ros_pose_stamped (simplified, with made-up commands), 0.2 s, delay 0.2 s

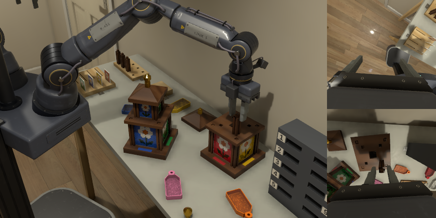R 276 -727 208, 0 0 -100, -25 -97 0, 32. L 401 381 334, 0 0 -100, 0 -100 0, 110. Base. Camera -635 -1119 885, 67 49 -56, 57 -82 -4
right_pose: {position: {x: 0.2755, y: -0.7273, z: 0.2082}, orientation: {x: 0.992, y: -0.128, z: 0.001, w: 0.001}}
right_gripper: {position: 0.0321}
left_pose: {position: {x: 0.4006, y: 0.3814, z: 0.3343}, orientation: {x: -1.000, y: 0.000, z: 0.001, w: 0.000}}
left_gripper: {position: 0.1100}
base: {forward: 0.0000, left: 0.0000, turn_left: 0.000}

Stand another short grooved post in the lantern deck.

right_pose: {position: {x: 0.3059, y: -0.6575, z: 0.2457}, orientation: {x: 0.991, y: -0.132, z: 0.001, w: 0.001}}
right_gripper: {position: 0.0361}
left_pose: {position: {x: 0.4006, y: 0.3816, z: 0.3345}, orientation: {x: -1.000, y: 0.000, z: 0.001, w: 0.000}}
